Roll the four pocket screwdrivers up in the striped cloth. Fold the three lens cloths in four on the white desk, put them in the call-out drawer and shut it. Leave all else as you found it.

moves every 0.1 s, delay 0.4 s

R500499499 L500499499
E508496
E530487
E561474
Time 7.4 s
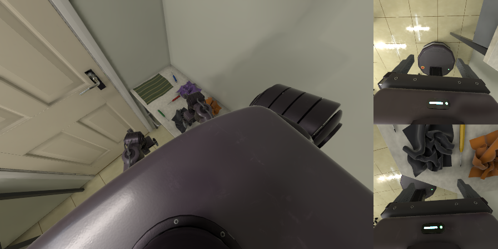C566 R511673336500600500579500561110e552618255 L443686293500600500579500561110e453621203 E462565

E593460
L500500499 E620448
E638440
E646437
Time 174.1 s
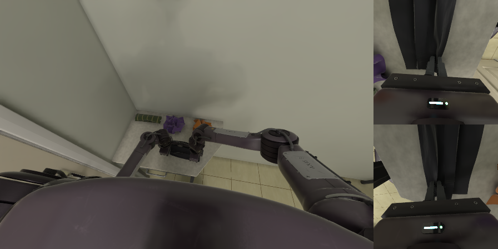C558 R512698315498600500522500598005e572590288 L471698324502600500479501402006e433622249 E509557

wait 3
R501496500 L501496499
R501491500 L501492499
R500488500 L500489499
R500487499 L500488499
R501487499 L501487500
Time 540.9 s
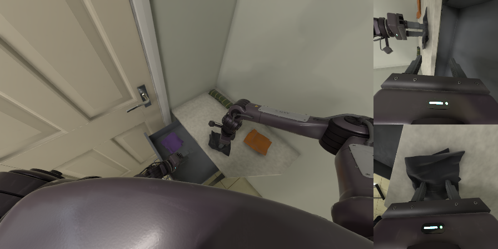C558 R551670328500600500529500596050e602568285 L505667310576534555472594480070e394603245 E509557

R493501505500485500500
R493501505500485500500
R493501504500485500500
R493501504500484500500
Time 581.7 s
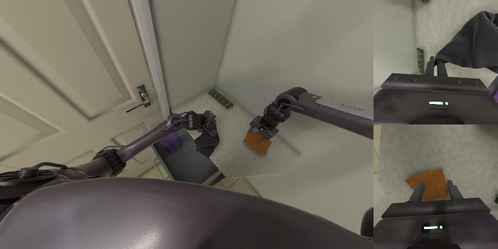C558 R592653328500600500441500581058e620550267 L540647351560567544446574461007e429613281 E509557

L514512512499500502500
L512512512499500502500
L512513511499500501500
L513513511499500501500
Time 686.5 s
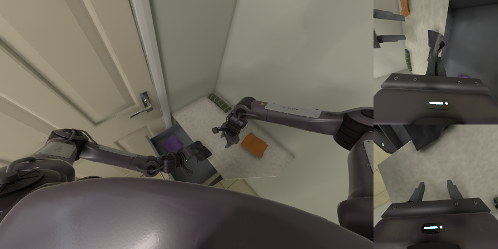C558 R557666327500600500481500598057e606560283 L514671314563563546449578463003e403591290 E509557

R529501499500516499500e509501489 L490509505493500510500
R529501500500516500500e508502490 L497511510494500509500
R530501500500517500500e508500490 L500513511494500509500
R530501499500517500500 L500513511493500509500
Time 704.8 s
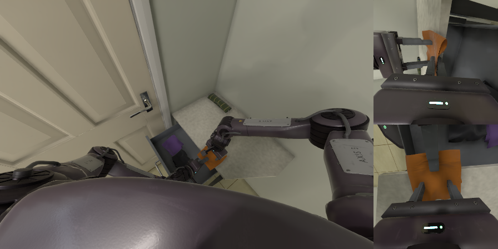C558 R539681313500600500441500581057e595567290 L531681307576534555473594480005e422610282 E509557

R501494500
R501492500
R502489500500501500506 L499499499500500501500
R510482501500504500500 L497496497498500504500
R519475502500507500513 L495493496495500506500
R524472502500509500500e521480489 L494490496495500507495
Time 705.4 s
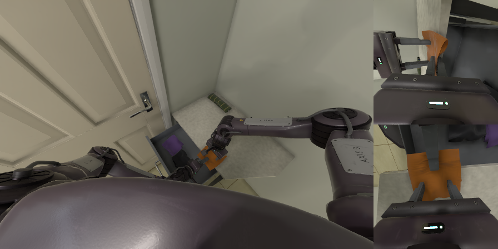C558 R540679313500600500441500581057e595567290 L531681307576534555473594480005e422610282 E509557

R525472502500509500521 L494489495495500507500
R529476496500511500500 L494490494495500507500
R532481490500514500507 L493491494495500507500
R535483487500514500500 L493491494495500506500
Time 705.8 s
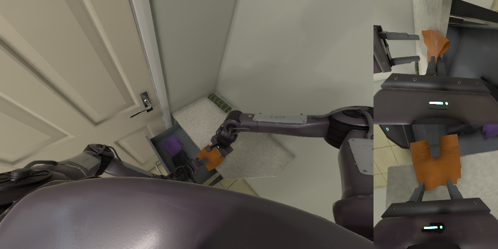C558 R546671314500600500448500585064e601562287 L530679306574541553467591476004e420608283 E509557

R535483487500514500509 L493491494496500506500
R535483487500515500500 L493491494496500506500
R534483487500515500507 L493491494495500506500
R534483487500514500500 L492492494495500507500
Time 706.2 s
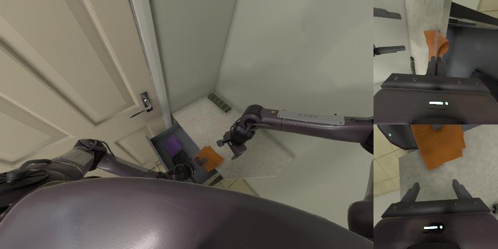C558 R559661312500600500464500593085e612555278 L527675304569553550457585469003e414603286 E509557

R535483488499514499509 L492492493495500507500
R534483487499514499500e513492469 L491496492494500508500
R531484488500513500500e511493470 L490502491493500510500
R519490492500508500500 L489504491492500511500
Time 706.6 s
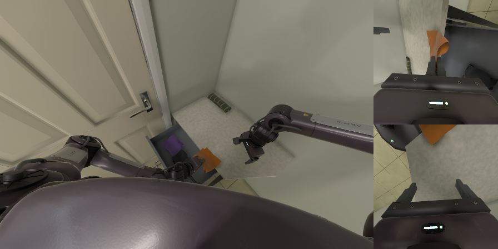C558 R574653306499600501486499599101e622552263 L523671301563563546449578463003e410600288 E509557

R506496497 L490505491492500511500
L497510497492500511500
L506515503491500511500e520513501
L509517505491500511500
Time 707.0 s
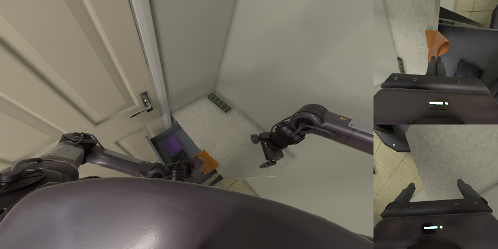C558 R589647301500600500506500600110e629548248 L520671298554575539439566456003e408597289 E509557

L509517505492500512500
L509517503492500512500
L508515503492500511500
L505512503494501507500
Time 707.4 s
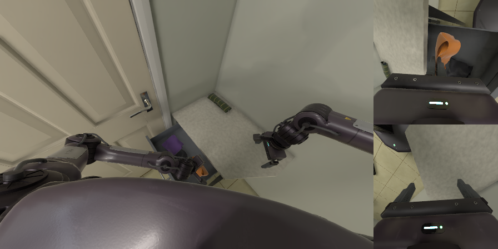C558 R590646301500600500507500600110e629548246 L520675298540587529430550449003e412599290 E509557

L504510503497501504500
L503508503498500503500
L503507502498500503500
L502504500
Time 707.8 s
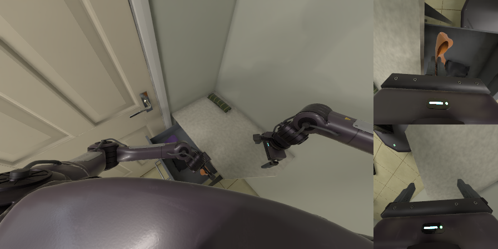C558 R589646301500600500507500600110e629548246 L524683300525595519423532444003e425608287 E509557

hold
hold
hold
hold
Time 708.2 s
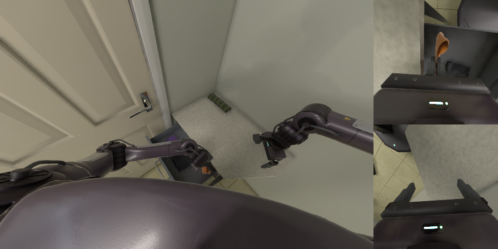C558 R589646301500600500507500600110e629548246 L526686302521597515422526443003e432610287 E509557

hold
hold
hold
hold
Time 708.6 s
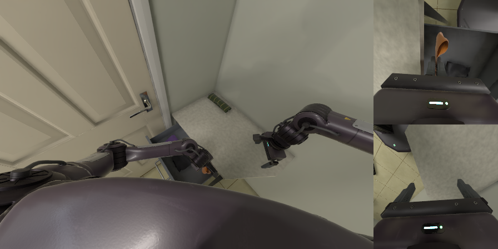C558 R589646301500600500507500600110e629548246 L526686302521597515422526443003e433610287 E509557

hold
hold
hold
hold
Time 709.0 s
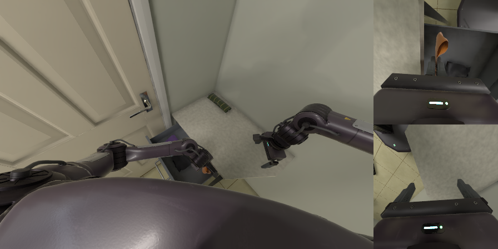C558 R589646301500600500507500600110e629548246 L526686302521597515422526443003e433610287 E509557

hold
hold
hold
hold
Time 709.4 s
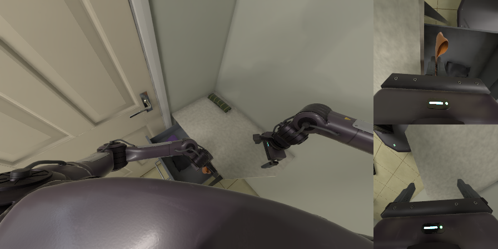C558 R589646301500600500507500600110e629548246 L526686302521597515422526443003e433610287 E509557

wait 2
L500504500
L500508500
L499509500
L498509500
L496508497
L493507494
L490507493500500501500
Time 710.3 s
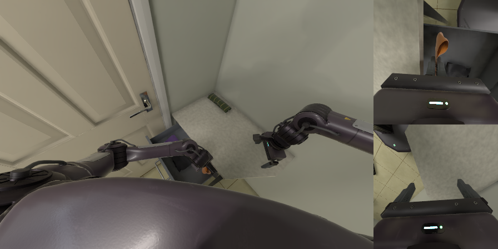C558 R589646301500600500507500600110e629548246 L526688302521597515422526443003e433610287 E509557

L490507493499500501500
L491506493
L491507493
L491507493499500501500
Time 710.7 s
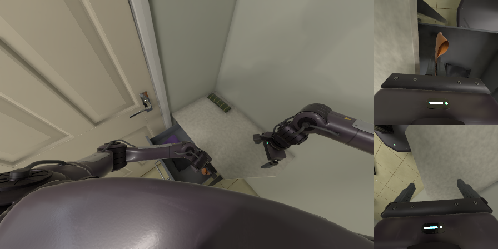C558 R589646301500600500507500600110e629548246 L525692301521597515422526443003e432610287 E509557

L492507494
L492508494499500502500
L491509494
L491508494
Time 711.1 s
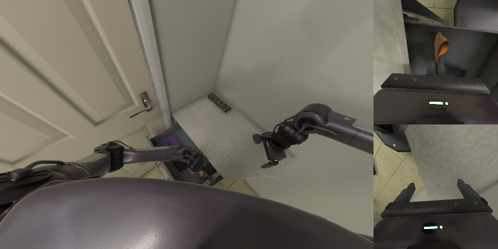C558 R589646301500600500507500600110e629548246 L521695298520597515422525443003e429610286 E509557

L491508494499500501500
L493508494
L493509494499500501500
L493510495499500502500
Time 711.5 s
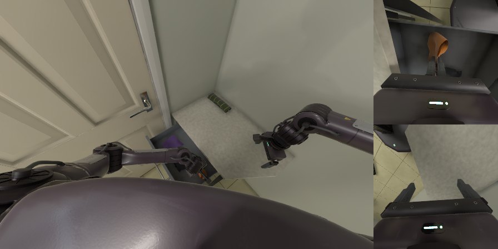C558 R589646301500600500507500600110e629548246 L518699296518598513421522443003e428610285 E509557

L493509495
L494509495499500501500
L493509495499500501500
L494508495499500501500
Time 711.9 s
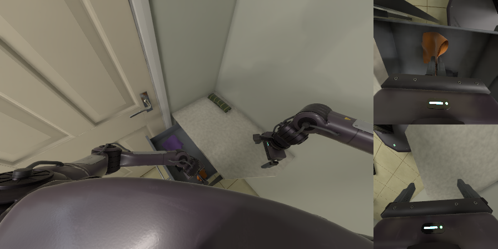C558 R589646301500600500507500600110e629548246 L515703294516598512421520442003e427610284 E509557

L494508496
L495508497499500501500
L495508497499500502500
L496508497
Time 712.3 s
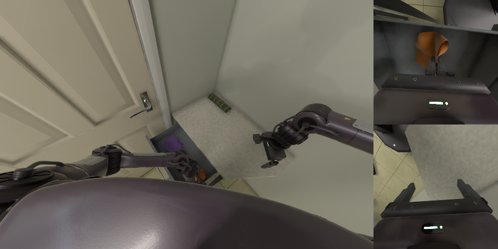C558 R589646301500600500507500600110e629548246 L512707292514598510420518442003e428611283 E509557

L496508497500500501500
L497504498
hold
L499500499
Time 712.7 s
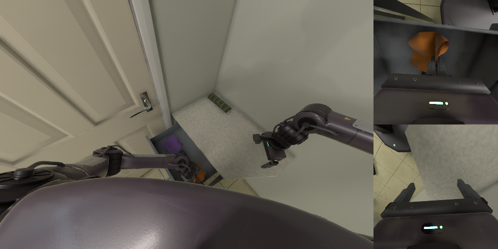C558 R589646301500600500507500600110e629548246 L510711290512599509420515442003e428611283 E509557

hold
hold
hold
L501493500500500499500
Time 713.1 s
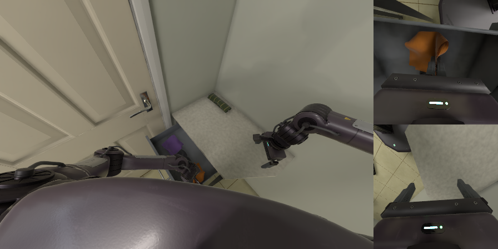C558 R589646301500600500507500600110e629548247 L509714290511599509420514442003e429612282 E509557

L503486502501500498500
L503484503502500497500
L504485503502500497500
L505485504502500497500
L505486505502500498500
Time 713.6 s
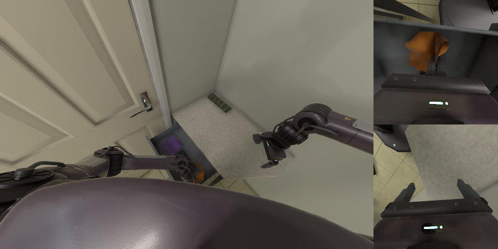C558 R589646301500600500507500600110e629548246 L509713290512599509420515442003e428612282 E509557

L505487504502500498500
L505487503502500497500
L505487503502500497500
L505487504502500498500
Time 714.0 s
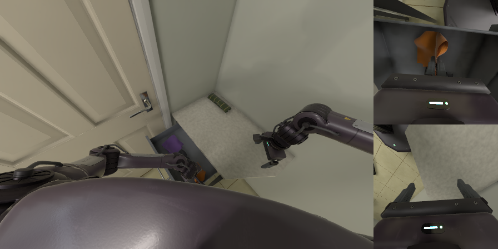C558 R589646301500600500507500600110e629548247 L512706291516598512421520442003e425610284 E509557

L506487505502500497500
L507487506503500496500
L507487506503500496500
L508487506503500495500
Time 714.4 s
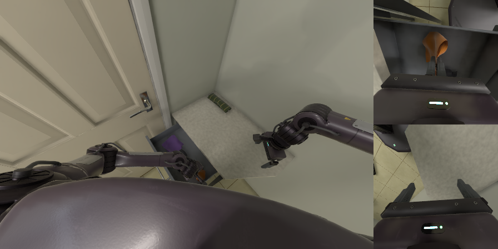C558 R589646301500600500507500600110e629548246 L514700293520597515422525443003e424609284 E509557

L507488506503500495500
L507488506504500496500
L508490507504500496500
L509493506503500496500
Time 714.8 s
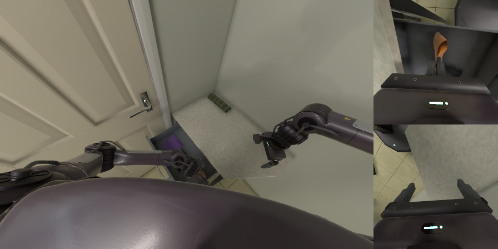C558 R589646301500600500507500600110e629548246 L518695296525595518423531444003e423608286 E509557

L508495506502500496500
L508494507503500496500
L509494507503500496500
L509495506503500496500
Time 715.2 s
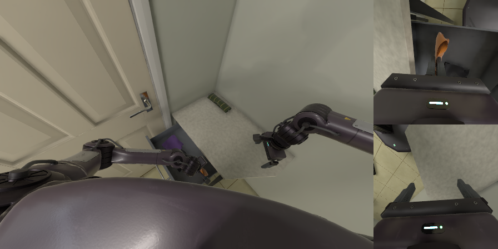C558 R589646301500600500507500600110e629548246 L521690299531592523425539446003e422606288 E509557

L504497503
hold
hold
hold
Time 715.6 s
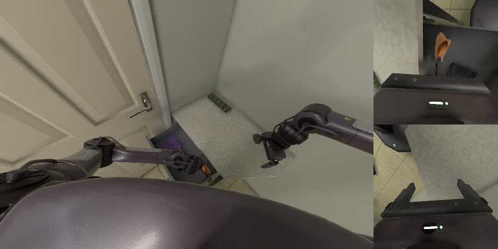C558 R589646301500600500507500600110e629548246 L526687302536589527428545448003e422605289 E509557

hold
hold
hold
hold
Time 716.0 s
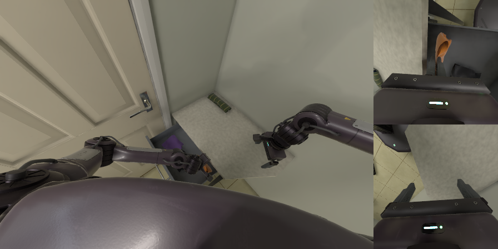C558 R589646301500600500507500600110e629548246 L527687303538588528429547448003e423605290 E509557

hold
hold
hold
hold
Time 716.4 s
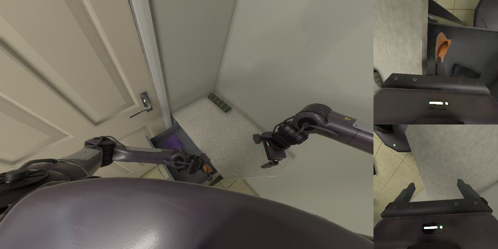C558 R589646301500600500507500600110e629548246 L527687303538588528429547448003e423605290 E509557

hold
hold
hold
hold
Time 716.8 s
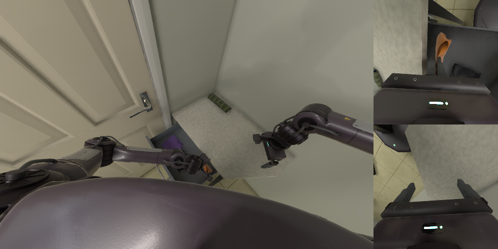C558 R589646301500600500507500600110e629548246 L527687303538588528429547448003e423605290 E509557

L502504501
L504508502
L505510502
L505509502e509501504
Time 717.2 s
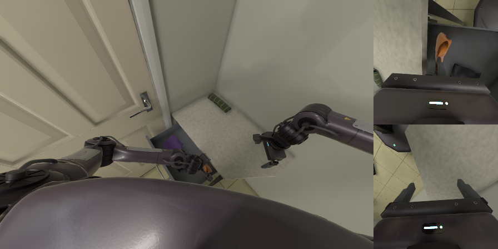C558 R589646301500600500507500600110e629548246 L527687303538588528429547448003e423605290 E509557

L501507501
L499505500
L498505498
L497505498
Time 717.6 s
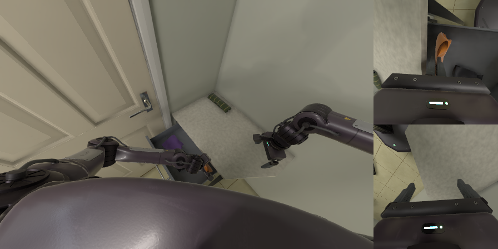C558 R589646301500600500507500600110e629548246 L529690304538588528429547448003e425606290 E509557

L494504496499500501500
L491503494498500502500
L489503492498500502500
L489503492499500502500
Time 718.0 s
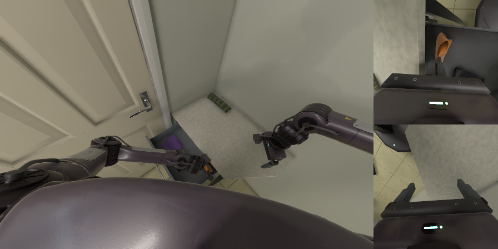C558 R589646301500600500507500600110e629548246 L529693304538588528429547448003e427606290 E509557

L489503492499500502500
L489503492498500503500
L489504492497500503500
L490505492497500503500
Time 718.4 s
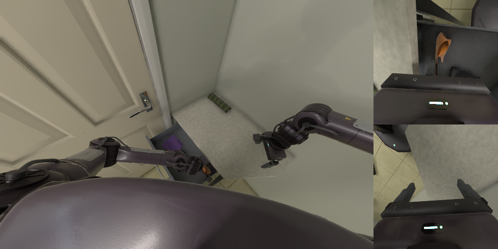C558 R589646301500600500507500600110e629548246 L526695302536590526428544447003e425606289 E509557

L490506492498500504500
L490506493498500504500
L490506493497500504500
L490506492497500504500
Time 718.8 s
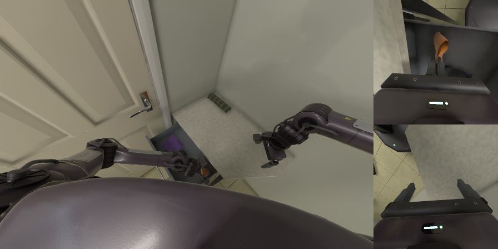C558 R589646301500600500507500600110e629548246 L521696299532592523426540446003e423606288 E509557

L491506493497500504500
L491508494497500504500
L491509493497500504500
L491509493497500504500
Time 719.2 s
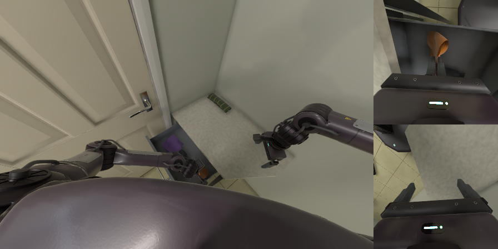C558 R589646301500600500507500600110e629548246 L517699296526594520424533444003e423607287 E509557

L491508494497500504500
L491508494497500504500
L493509494497500504500
L494510495497500504500
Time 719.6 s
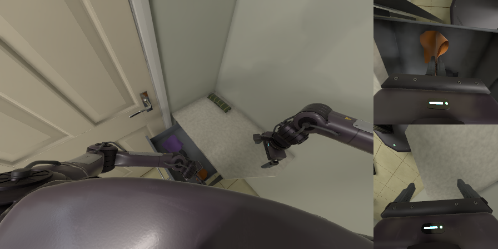C558 R589646301500600500507500600110e629548246 L514703293520597515422526443003e424609285 E509557

L494510495497500504500
L493510496498500504500
L494510496498500503500
L494510495497500503500
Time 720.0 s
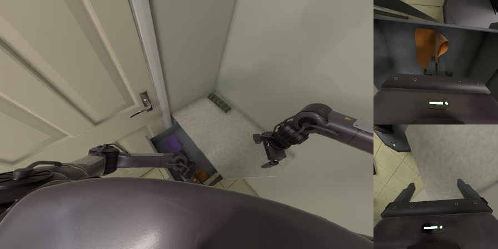C558 R589646301500600500507500600110e629548246 L510707291514598511420518442003e426610284 E509557

hold
L498501499
hold
hold
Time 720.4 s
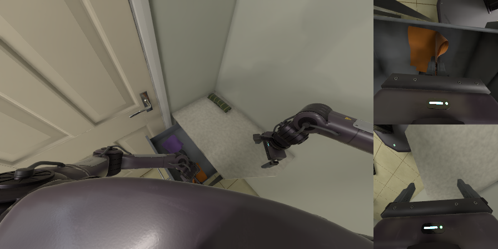C558 R589646301500600500507500600110e629548246 L508712289509599507420511442003e428612282 E509557

hold
L498500498500500501513
L497499498500500501529
L496499497
L496499497499500501500
hold
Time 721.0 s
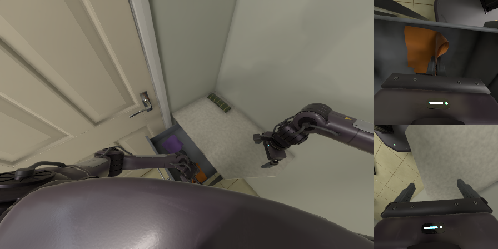C558 R589646301500600500507500600110e629548246 L507713289507600505419509441003e429612282 E509557

L499499499
L499497499
L498494499
L498493498
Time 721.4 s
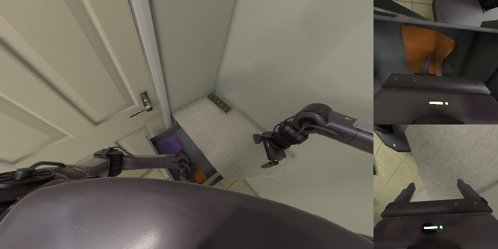C558 R589646301500600500507500600110e629548246 L506713288505600504419507441032e429612282 E509557

L497493498
L497493499
L498493499
L498492498501500499500
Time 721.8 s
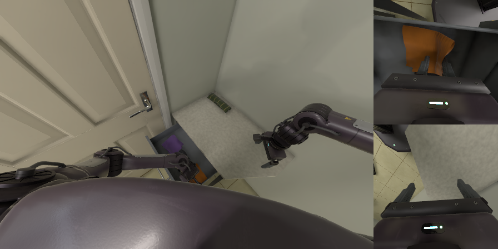C558 R589646301500600500507500600110e629548246 L505712288505600504419507441032e428612282 E509557

L497491497
L496491497501500499500
L496492498501500498500
L496492497
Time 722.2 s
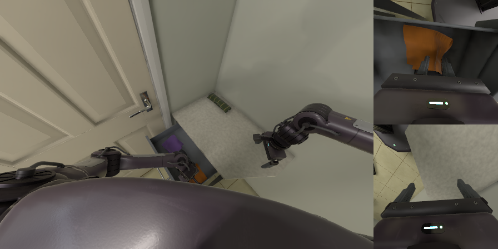C558 R589646301500600500507500600110e629548246 L505709287505600504419507441032e427612281 E509557

L496490498501500498500
L494482499503500496500
L492475501505500494500
L491471502505500493500
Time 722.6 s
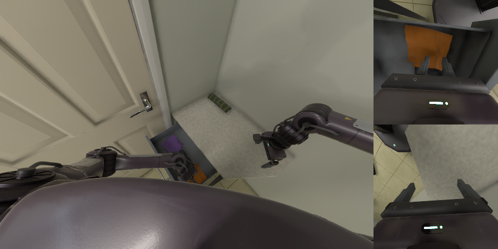C558 R589646301500600500507500600110e629548246 L504705286507600506419509441032e423611281 E509557

L491471503505500493500
L491471503506500493500
L492473502505500493500
L495483500503500495500
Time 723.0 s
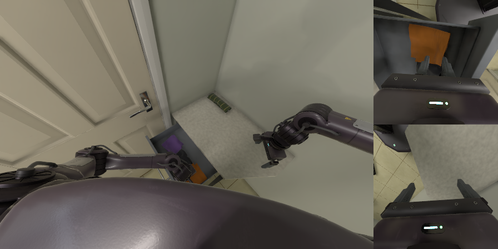C558 R589646301500600500507500600110e629548246 L501698286513599510420516442032e415607282 E509557

hold
hold
L500500500
L497499500
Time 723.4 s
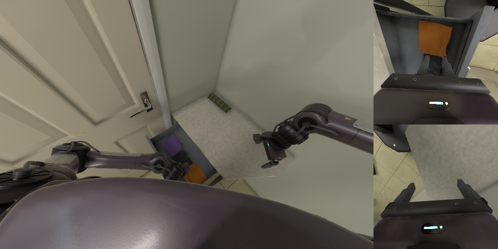C558 R589646301500600500507500600110e629548246 L498685288523596518423529444032e403599282 E509557

L486495501503500496500
L474491501505500493500
L467489501506500491500
L466489501507500491500
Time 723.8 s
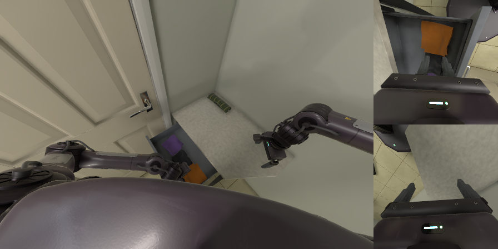C558 R589646301500600500507500600110e629548246 L498684288525595518423531444032e402598282 E509557

L467489502507500491500
L469490502506500491500
L468494503507500491500
L467499503507500491500
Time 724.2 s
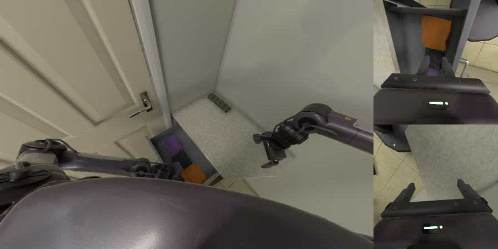C558 R589646301500600500507500600110e629548246 L488680288533591524426541446032e390588279 E509557

L466502503507500491500
L466502503507500491500
L467501502507500491500
L469503502506500491500
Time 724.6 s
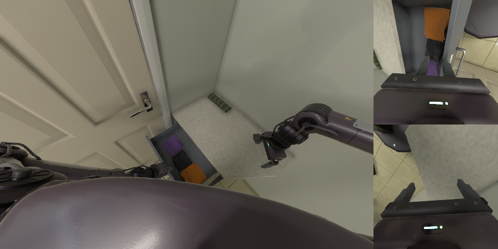C558 R590646301500600500507500600110e629548247 L474676290545583533433555451032e379575270 E509557

L479514501504500494500
R500500499 L489526499e508519508
L495532498
L495532499
